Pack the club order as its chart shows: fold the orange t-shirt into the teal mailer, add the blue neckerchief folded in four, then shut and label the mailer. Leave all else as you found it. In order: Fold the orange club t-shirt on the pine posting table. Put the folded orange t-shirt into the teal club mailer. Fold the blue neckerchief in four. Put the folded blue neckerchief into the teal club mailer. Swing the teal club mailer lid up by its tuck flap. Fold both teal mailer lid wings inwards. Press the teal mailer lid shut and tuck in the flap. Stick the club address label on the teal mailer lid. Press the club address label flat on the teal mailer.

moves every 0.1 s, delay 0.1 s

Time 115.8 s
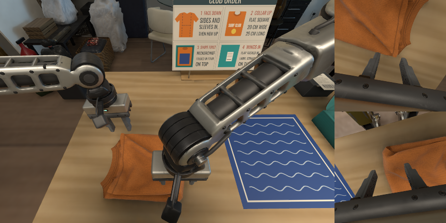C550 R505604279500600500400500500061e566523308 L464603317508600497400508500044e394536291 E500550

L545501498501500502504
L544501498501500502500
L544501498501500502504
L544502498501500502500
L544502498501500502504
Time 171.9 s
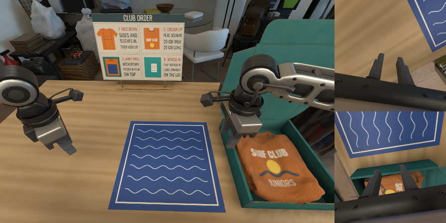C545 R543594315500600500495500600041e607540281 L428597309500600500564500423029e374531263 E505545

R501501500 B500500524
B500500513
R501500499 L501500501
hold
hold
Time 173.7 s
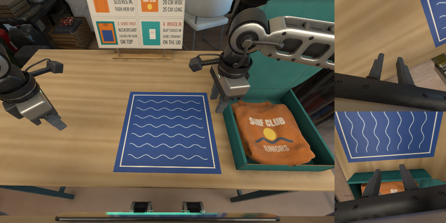C555 R536591320500600500486500599041e603537292 L422594305500600500571500429029e371528255 E500555

R498514500500503500500 L523512509500513500504
R498517500500503500500 L528515511500515500500
R498516500500503500500 L527515511500515500500
R498516499500503500500 L527515510500515500500
R498517500500503500500 L527514511500515500503
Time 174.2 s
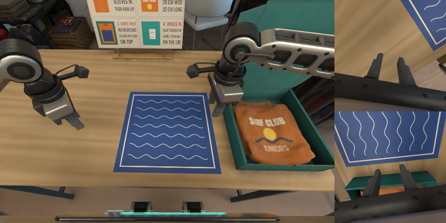C555 R535598320500600500490500600041e602540292 L433600309500600500554500416033e376528268 E500555

R498516500500503500500 L527514511500515500500
R498516500500503500500 L527514511500515499500e520503528
R498516500500503500500 L527514511501515499500
R498516499500503500500 L527514511501515500503
R498516499500503501500 L527514510500515500500
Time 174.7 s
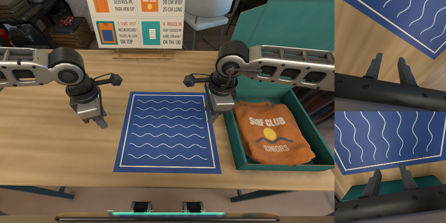C555 R534607320501600500496500600041e600544292 L448608315500600500528500404036e387530284 E500555

R498516500500503500500 L527514511500514500500
R498516500500503500500 L527514510500514500500
R498515500500503500500 L525513510500514499500
R499509500 L515508506500509499500
hold
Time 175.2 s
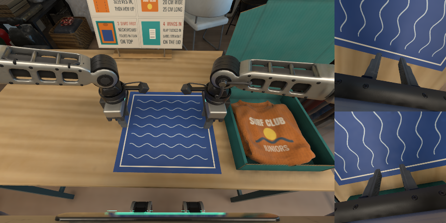C555 R533616320500600500502500600041e598549292 L463616321500600500500500400039e400535296 E500555

hold
hold
R500505500 L500505500
R500510500 L500509499
R500512500 L500511499
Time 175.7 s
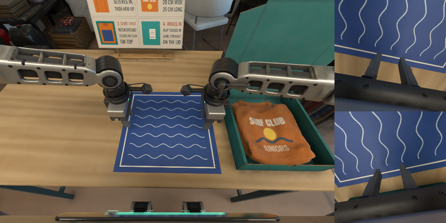C555 R533617320500600500502500600041e598550292 L464617322500600500498500400039e401536297 E500555

R500510500 L500511499e504503502
R500507500 L500509499
R500505500 L500505500
R500504500 L499504500
R500504500 L500504500
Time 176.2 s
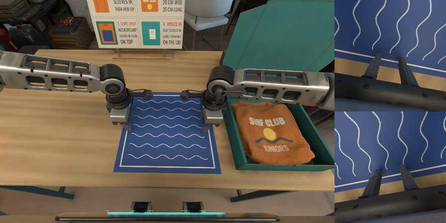C555 R533622320500600500502500600041e597552292 L464622321500600500498500400039e402538297 E500555

R500504500 L500504500
R500503500 L500503500
hold
R500502499500500500497
hold
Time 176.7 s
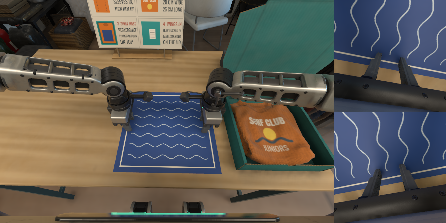C555 R533624320500600500502500600041e597552292 L464624321500600500498500400039e402539297 E500555

hold
hold
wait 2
R501502500499500500497 L500501500500500500497
hold
R500502499500500500500
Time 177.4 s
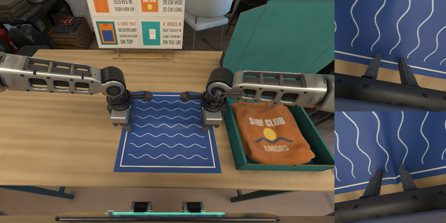C555 R533624320500600500502500600038e597552292 L464624321500600500498500400036e402539297 E500555

R500502499
R501502499499500500497 L500501500500500500496
R501502499499500500497
R501502500500500500497
hold
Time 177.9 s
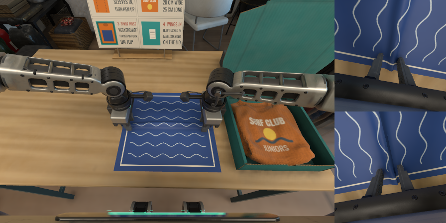C555 R533624320500600500502500600032e597552292 L464624321500600500498500400032e402539297 E500555

hold
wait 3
R500502499499500500503
hold
hold
R501502500500500500497
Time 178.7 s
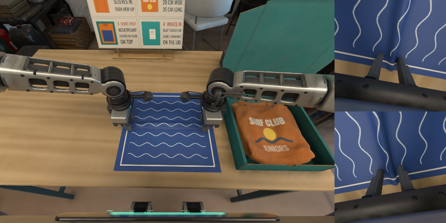C555 R533624320500600500502500600032e597552292 L464624321500600500498500400032e402539297 E500555

hold
hold
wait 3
R500502500500501500503
hold
hold
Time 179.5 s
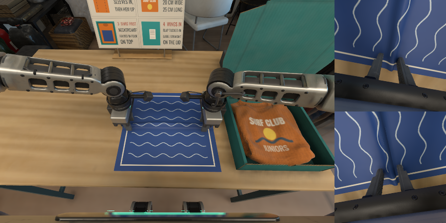C555 R533624320500600501502499600032e597552292 L464624321500600500498500400032e402539297 E500555

R500502499499500500497
hold
hold
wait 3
R501502499500500500503
hold
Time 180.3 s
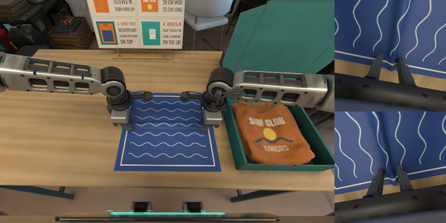C555 R533624320500600500502500600029e597553292 L464624321500600500498500400032e402539297 E500555

R500502500499500500497
hold
hold
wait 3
R501502499500500500503
hold
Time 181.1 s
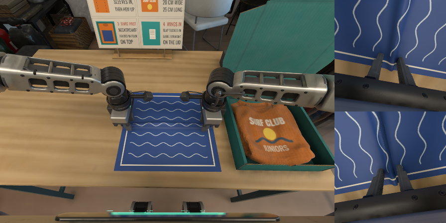C555 R533624320500600500502500600029e597553292 L464624321500600500498500400032e402539297 E500555

hold
R500502500499500500497
hold
hold
hold
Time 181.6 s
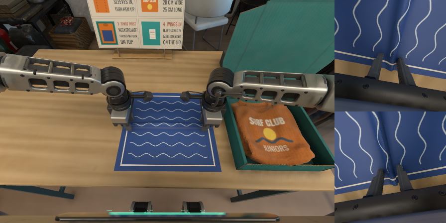C555 R533624320500600500502500600029e597553292 L464624321500600500498500400032e402539297 E500555

hold
hold
R500502499500500500503
hold
R501502500500500500497
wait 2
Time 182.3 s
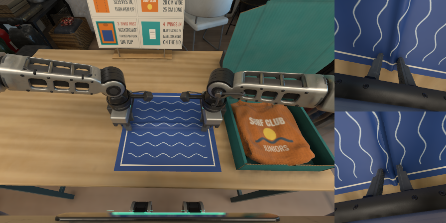C555 R533624320500600500502500600029e598553292 L464624321500600500498500400032e402539297 E500555

hold
hold
R500502500499500500497 L500501500500500500495
hold
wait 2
R500502499500500500497 L500501500500500500496
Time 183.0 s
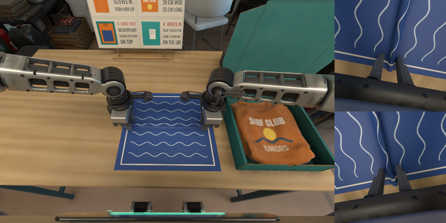C555 R533624320500600500502500600026e597553292 L464624321500600500498500400027e402539297 E500555

hold
R500502499500500500497
hold
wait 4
R501502500499500500503
hold
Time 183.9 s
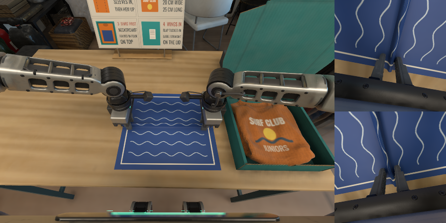C555 R533624320500600501502499600020e597553292 L464624321500600500498500400023e402539297 E500555

hold
R500502500500500500497
hold
hold
hold
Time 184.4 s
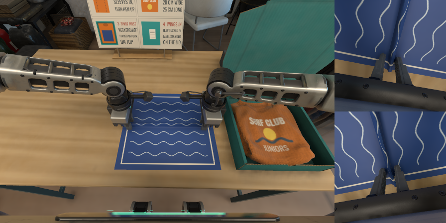C555 R533624320500600500502500600020e597553292 L464624321500600500498500400023e402539297 E500555

hold
hold
R500502499500500500503
hold
hold
R501502500499500500497
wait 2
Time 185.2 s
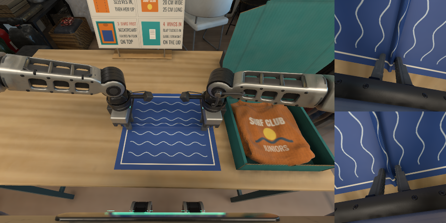C555 R533624320500600500502500600023e597553292 L464624321500600500498500400023e402539297 E500555

R500502499
hold
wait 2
R500502499500500500503
hold
R501502500499500500497
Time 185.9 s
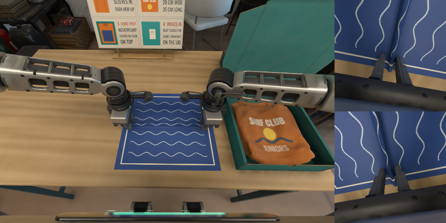C555 R533624320500600500502500600023e597553292 L464624321500600500498500400023e402539297 E500555

hold
R500502499
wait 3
R500502499500500500503
hold
hold
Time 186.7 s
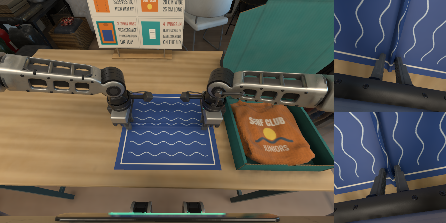C555 R533624320500600500502500600023e597553292 L464624321500600500498500400023e402539297 E500555

R500502500499500500497
hold
hold
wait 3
R501502499500500500503
hold
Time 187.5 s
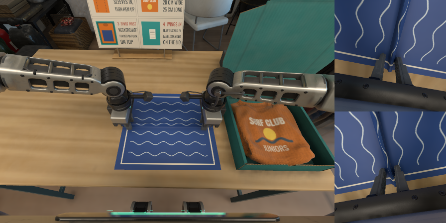C555 R533624320500600500502500600020e597553292 L464624321500600500498500400023e402539297 E500555

hold
R500502500499500500497
hold
hold
R500502499500500500497 L500501501500500500495
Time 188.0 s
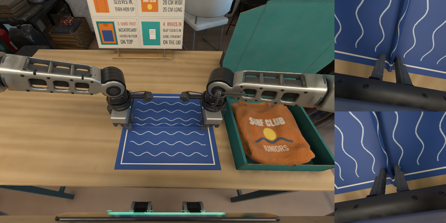C555 R533624320500600500502500600020e597553292 L464624321500600500498500400023e402539297 E500555

hold
hold
hold
R501502499500501500497 L500501500500500500496
hold
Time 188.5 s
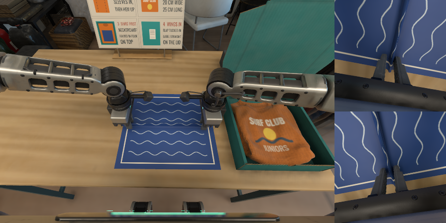C555 R533624320500600500502500600014e597553292 L464624321500600500498500400014e402539297 E500555

R500502500499500500497
R500502500499500500493
hold
R501502499500500500510
hold
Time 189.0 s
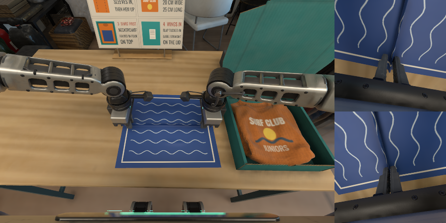C555 R533624320500600500502500600004e597553292 L464624321500600500498500400014e402539297 E500555

R500502500
hold
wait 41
R500502500500500500496 L500501500500500500496
hold
hold
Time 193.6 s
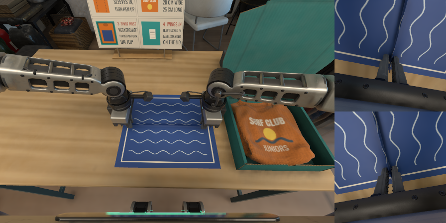C555 R533624320500600500502500600009e597553292 L464624321500600500498500400009e402539297 E500555

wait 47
R500502500499500500497 L500501501500500500497
hold
R500502499500500500500
R501502499500500500505 L500501500500500500505
hold
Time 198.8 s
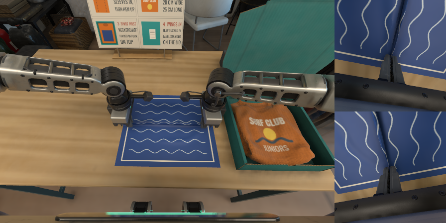C555 R533624320500600500502500600003e597553292 L464624321500600500498500400003e402539297 E500555

hold
R500502500500500500495 L500501500500500500495
hold
hold
hold
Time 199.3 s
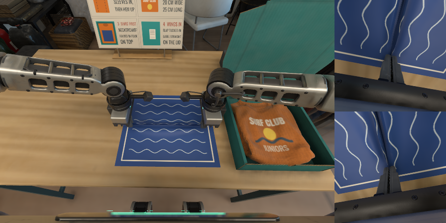C555 R533624320500600500502500600002e597553292 L464624321500600500498500400002e402539297 E500555

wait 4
R500497500 L500496500
R500492500 L500491500
R501489500 L500488501
R501488500 L500488500
R500489500 L500488500
R499488500 L500487501
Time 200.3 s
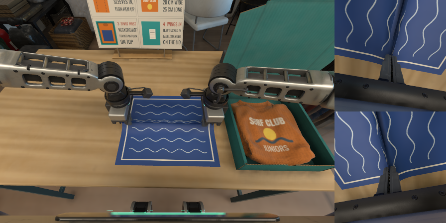C555 R533619320500600500502500600002e598551292 L464619321500600500498500400002e401537297 E500555

R500482500 L500482500
R500475500 L500476500
R500472500 L500472500
R500472500 L500472500e497483499
R500472500 L500472500
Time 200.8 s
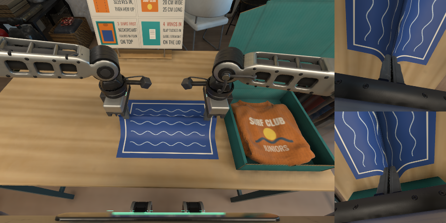C555 R533610320500600500502500600002e599546292 L464610321500600500498500400002e399532296 E500555

R500472500 L500472500
R500472500 L500472500
R499474501e500485503 L499473500
R496479504501500500500 L496479503501500500500
R493484506502500500500 L493484507502500500500
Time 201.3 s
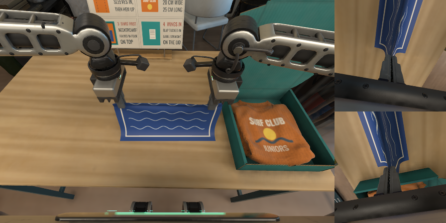C555 R533593320500600500502500600002e600539293 L464592321500600500498500400002e398524295 E500555

R491486508503500499500 L491486508503500500500
R491486508503500499500 L490486508503500500500
R490485508503500500500 L491486508503500500500
R491487509503500500500 L491487509503500500500
R489493512504500500500 L489493512504500501500
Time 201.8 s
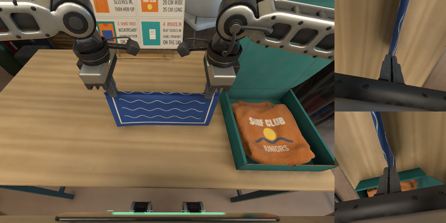C555 R528584324500600505502495600002e596535297 L459584325501600505498505400002e394521291 E500555

R487498516505500500500 L487498516505500500500
R487501519505500500500 L486501518505500500500
R487501519505500500500 L487501519505500500500
R487501518505500500500 L487501519505500500500e495498495
R487501518505500500500 L487501518505500500500
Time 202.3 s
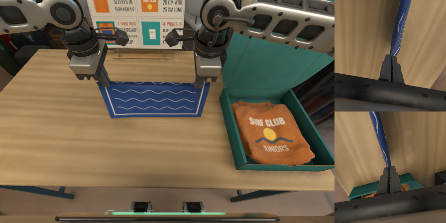C555 R521582333501599513502487599002e589534301 L453582334500599514498514401002e391521288 E500555

R487501518505500500500 L487500518505500500500
R487500518505500500500 L486501518504500500500
R487500518505500500500 L487501518505500500500
R488501517504500500500 L488501517505499500500
R493501511503500500500 L492500510
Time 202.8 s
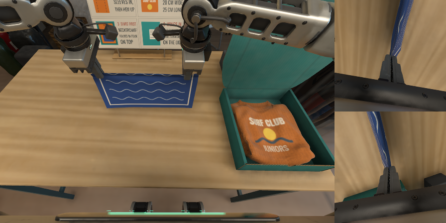C555 R514583343501598522502478598002e581534305 L445583344501598522498522402002e389521286 E500555

R498500504 L498500504501500500500
hold
hold
L500500499
hold
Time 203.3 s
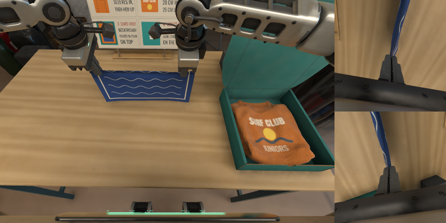C555 R512583345501597524502476597002e579534306 L443583347500597525498525403002e389522286 E500555

hold
hold
hold
hold
hold
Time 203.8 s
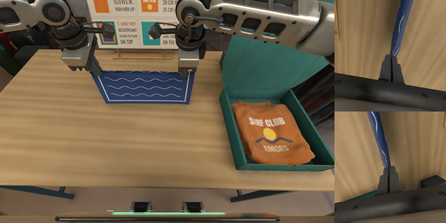C555 R512583345501597524502476597002e579533306 L443583346500597525498525403002e389522286 E500555

R500506492 L500506493
R499511485 L500511486
R499512482 L499512482
R500510481 L499510480
R500509480 L499509480
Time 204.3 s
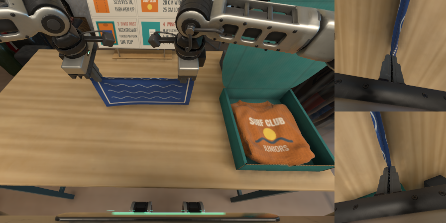C555 R512586341501597525502475597002e580535305 L443586342500597525498525403002e387523284 E500555

R500509480 L500509481
R500510481 L500510482
R500512483 L500511483
R500512484 L500512483e496501494
R499512483 L499513483
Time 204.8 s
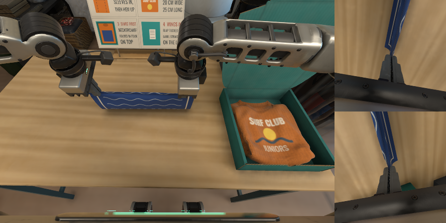C555 R512592330501597524502476597002e583539304 L443592331501597525498525403002e383526279 E500555

R500512483 L499512483
R500512483 L500512483
R500513483 L500513483
R499514483 L500514483
R499515484 L500515483
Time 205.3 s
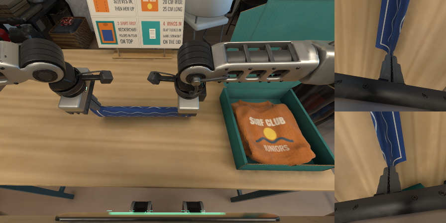C555 R512599320501597524502476597002e583543303 L443598321500597525498525403002e380527276 E500555

R500515483501500500500 L499515483501500500500
R500515483 L499515484
R500515483501500500500 L500515484
R499514485 L500515485501500500500
R500514487501500500500 L500514487502500500500
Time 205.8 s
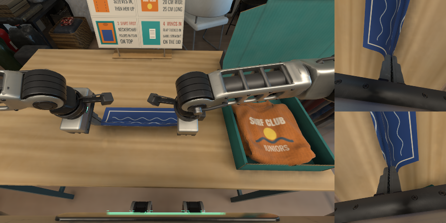C555 R512607311501597526502474597002e583548302 L443607312500597525498525403002e378532273 E500555

R500514488502500500500 L500514487
R500514488502500500500e497506499 L500514488501500500500
R500514488502500500500 L499513488502500500500
R499513488 L499513488502500500500
R499510490501500500500 L500511490
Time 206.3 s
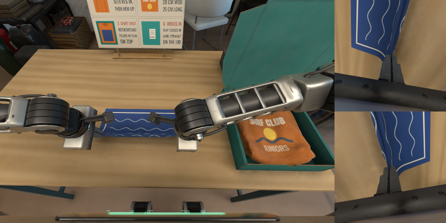C555 R511615304501596529502471596002e582553300 L442615305500596528498528404002e378536270 E500555

R500508493502499500500 L500508493501500500500
R500507495 L500507495502500500500
R500507494501500500500 L500507495502500500500
R500507494502500500500 L500506495502500500500
R500506495502500500500 L500506495
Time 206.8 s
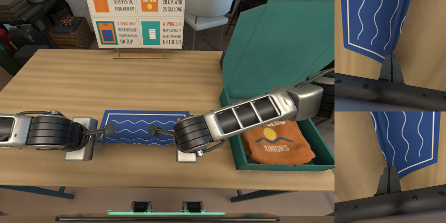C555 R511620300500595531502469595002e580557300 L442620301501595531498531405002e377539269 E500555

R500504497 L500504496501500500500
hold
hold
hold
hold
R500499499498500500518 L499499500498500500518
